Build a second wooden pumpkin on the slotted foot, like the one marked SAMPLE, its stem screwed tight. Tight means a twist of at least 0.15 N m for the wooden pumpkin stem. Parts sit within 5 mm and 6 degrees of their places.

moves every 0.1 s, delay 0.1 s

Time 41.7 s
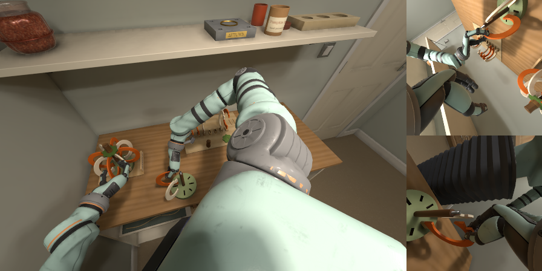C549 R464644325452587487520497402002t513530605i518543606m503545605e535561360 L427609311444525579418498443035t512485604i518437605m503437605e424614194 E443549

R500501498
R500502498
hold
R501500499
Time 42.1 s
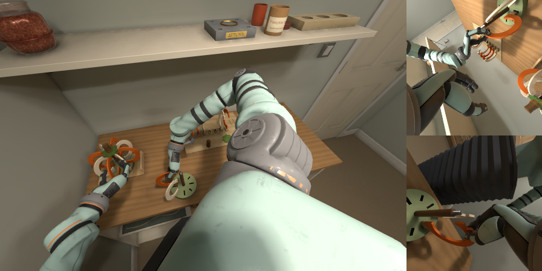C549 R464645325452587487520496402002t512530605i518543606m503545605e535562360 L427609311444525579418498443035t512485604i518437605m503437605e424614194 E443549

hold
hold
R500497499
R500495499
R500496499499503502500
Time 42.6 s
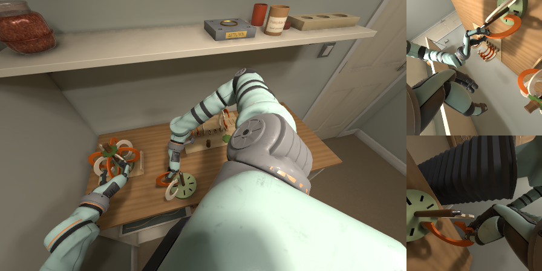C549 R464644325452587487520497402002t513530605i518543606m503545605e535562360 L427609311444525579418498443035t512485604i518437605m503437605e424614194 E443549

R500497499498506503500
R501498498498506502500
R501498498498505502500
R501499499499503502500
